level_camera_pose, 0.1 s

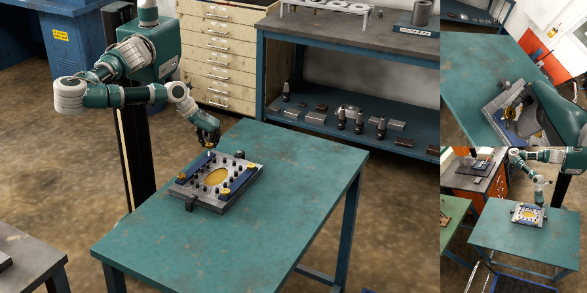R -59 907 1454, 0 100 0, 98 0 -19, 12, tips 15 28 124, 15 63 126, 7 45 63, -10 43 56, -22 42 51. Base. Camera 993, -1 53 85, 100 3 0
R485727613500600500598500481012t500500500i500500500m500500500r500500500l500500500 B500500500

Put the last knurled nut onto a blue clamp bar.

R484728613500600500599500485000t502515496i502486495r500499500
